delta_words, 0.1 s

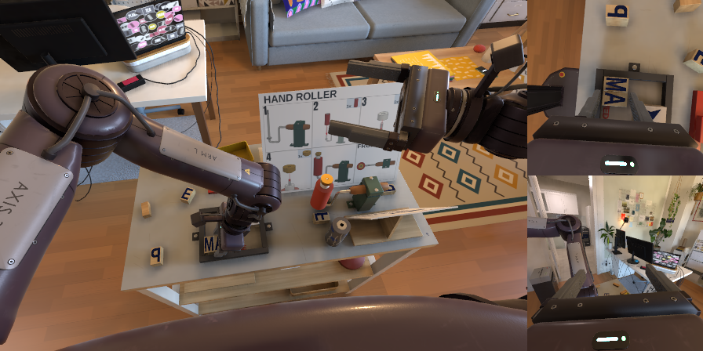R 120 243 300, -93 7 35, 34 -13 93, 110. L -120 660 231, -41 91 -6, -14 0 99, 54. Base. Head -8 56. Camera 692, 0 83 56, 100 0 0

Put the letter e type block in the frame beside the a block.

R right 0 tipaway 0 L right 1 up 5 open 5 B500500500
